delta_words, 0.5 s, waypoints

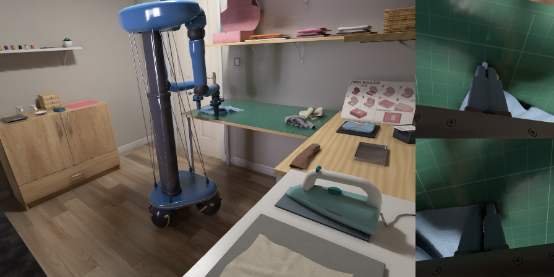R 44 566 2067, 1 100 1, -65 1 -76, 8. L -114 548 2226, 0 100 0, 65 0 76, 2. Base. Camera 1380, -2 36 93, 100 6 0

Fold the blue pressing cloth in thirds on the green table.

R right 2 up 27 near 4 tipaway 0 close 7 L left 5 up 12 near 6 tipaway 0 close 1 B500500500
